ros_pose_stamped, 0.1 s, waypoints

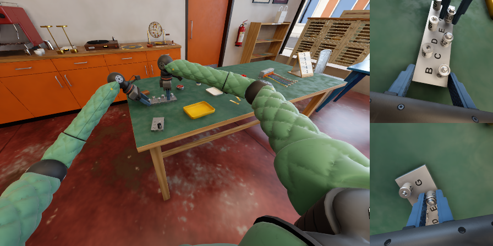R 890 -155 883, 0 0 -100, -98 20 0, 18. L 904 -21 868, 1 -67 -74, -100 -1 0, 60. Camera 146 -27 1297, 72 -24 -65, -31 -95 0
right_pose: {position: {x: 0.8902, y: -0.1548, z: 0.8830}, orientation: {x: -0.631, y: 0.775, z: 0.001, w: 0.000}}
right_gripper: {position: 0.0182}
left_pose: {position: {x: 0.9036, y: -0.0206, z: 0.8682}, orientation: {x: 0.665, y: -0.655, z: 0.255, w: 0.251}}
left_gripper: {position: 0.0599}

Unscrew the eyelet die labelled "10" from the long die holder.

right_pose: {position: {x: 0.8896, y: -0.1552, z: 0.8827}, orientation: {x: -0.833, y: 0.553, z: 0.002, w: 0.000}}
right_gripper: {position: 0.0000}
left_pose: {position: {x: 0.9033, y: -0.0205, z: 0.8680}, orientation: {x: 0.665, y: -0.655, z: 0.254, w: 0.252}}
left_gripper: {position: 0.0496}
